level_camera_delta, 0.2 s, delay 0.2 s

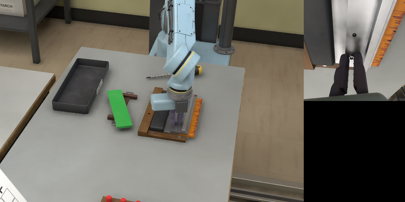R 96 871 1148, 0 100 0, 99 0 13, 9. Camera 903, 1 57 82, 100 -3 0

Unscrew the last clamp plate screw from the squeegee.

R498500503500398500499
